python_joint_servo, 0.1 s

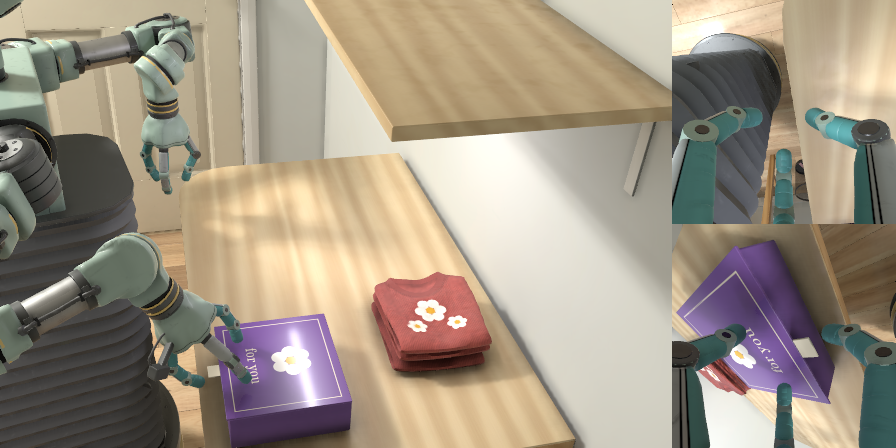R joints 105 122 -98 138 -130 85 63, 271 -516 77, 50 -9 -86, -28 93 -25, 84, tips 0 -50 146, 43 25 147, -43 25 147. L joints 90 16 -80 129 -125 120 81, 319 22 95, 0 0 -100, 99 15 0, 50, tips 0 33 147, 28 -17 146, -29 -17 147. Torso joints 242. Base. Camera 61 -1327 890, 36 75 -56, 91 -41 4
right.servo_j([1.825, 2.127, -1.705, 2.409, -2.272, 1.485, 1.100])
right.gripper.move(0.084)
right.move_thumb(0.000, -0.050, 0.146)
right.move_index(0.043, 0.025, 0.147)
right.move_middle(-0.043, 0.025, 0.147)
left.servo_j([1.573, 0.278, -1.403, 2.254, -2.180, 2.099, 1.416])
left.gripper.move(0.050)
left.move_thumb(0.000, 0.033, 0.147)
left.move_index(0.028, -0.017, 0.146)
left.move_middle(-0.029, -0.017, 0.147)
torso.move(0.242)
base.move(0.000, 0.000, 0.000)

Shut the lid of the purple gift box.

right.servo_j([1.810, 2.180, -1.684, 2.437, -2.255, 1.484, 1.073])
left.servo_j([1.573, 0.278, -1.402, 2.253, -2.180, 2.099, 1.415])
left.move_middle(-0.029, -0.017, 0.146)
